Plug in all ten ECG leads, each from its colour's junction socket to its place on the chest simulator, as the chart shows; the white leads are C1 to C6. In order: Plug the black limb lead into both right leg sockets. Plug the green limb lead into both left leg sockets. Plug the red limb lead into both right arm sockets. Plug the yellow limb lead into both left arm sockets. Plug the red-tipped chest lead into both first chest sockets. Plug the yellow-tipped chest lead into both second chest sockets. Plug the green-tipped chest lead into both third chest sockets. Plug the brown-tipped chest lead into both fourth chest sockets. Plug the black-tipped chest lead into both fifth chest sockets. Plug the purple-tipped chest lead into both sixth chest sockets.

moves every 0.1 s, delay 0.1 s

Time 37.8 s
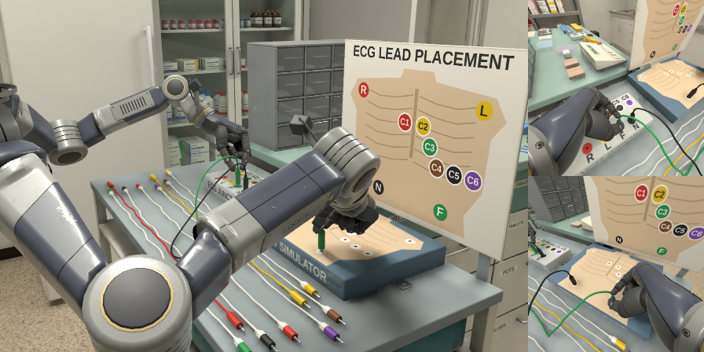C519 R524585435463582544576500565000t515536624i516557626m507544574r490540566l479539560e470567343 L483585522516582445404500472000t515463624i516441625m506456574r490460566l479461560e377573535

Rt500502500i500499500m499500500r500500501l500501500 L499501500t500499500i500502500m499500500
R499501500t500505499i501495499r501500500l500500499 L499501500t501494498i501505498m500500499l500500499
R499503500t501513496i502487495m500500497r500501498l501500498 L499503500t501487496i502512496m500500497r500500497l500500497
R499506500t501516494i503483493r500500497l501500497 L499505500t502482493i503517493l501500497
R499508499t501513495i502486495m500500497r500500497 L499508500m500500497r500500497
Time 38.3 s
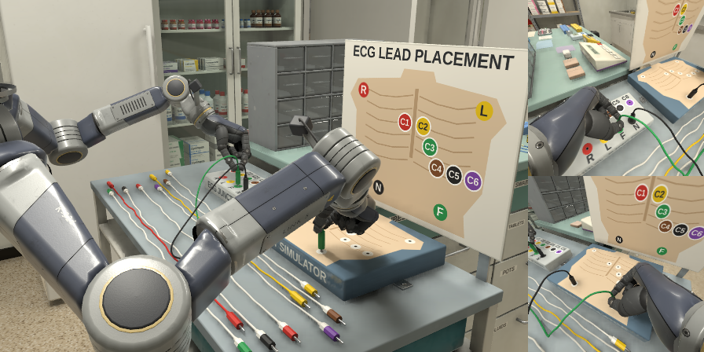C519 R524585435463582544576500565000t516538624i516554625m506544573r490540565l479539559e470567343 L483585522516582445404500472000t516461624i516445625m506456573r490460565l479461558e377574535

R500511499t501511496i502489496m500500497r500500497l501500497 L499511501t501484494i503515494m500500497r500500497l501499498
R500513499t500510497i502490496m500500497r500500497 L499512501t501486495i503514495m500500497l500500498
R500514500t499509497i501491496m500500497r500500497l500500498e498502499 L499514500i502513495m500500497r500500497l500500498
R500515500t498508498i501492497m500500497r500500497l500500498 L500515499t500487495m500500497r500500497l500500498
R499512499m500500497l500500498 L500512499t499488496i500512495m500500497l500499498
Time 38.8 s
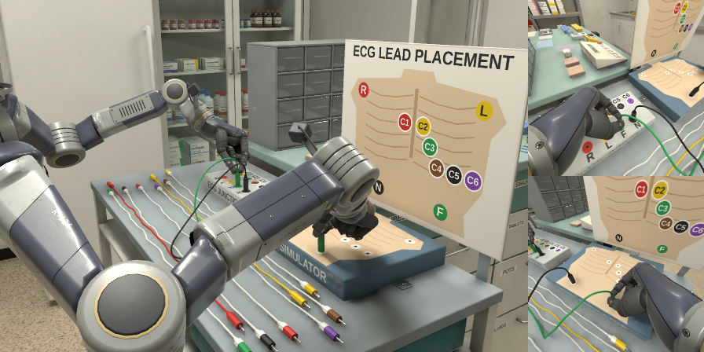C519 R524587435463581545576499565000t517537624i517553625m506544568r490540560l479539555e469569343 L483588522517582445404501471000t517461624i518445625m506456568r491460561l479461555e377575534

Rt499512496i502489496m500500497r500501498l500501498 Lt499489496i501511496m500500497r499499498l500499498
R499512500m500500497r500501498 Lm500500497r499499498l500499498
Rt499511496i502489496m500501498l500501499 Li502510496m500499498
Rt498510497i501490497r499501499l500501499 Lm500499498r500499499l500499499
R499510500 L500510499
R499503500t498506498i500494498m500500502r500500501l500500501 L500504498t498493498i500507498m500500502r500500501l500500501
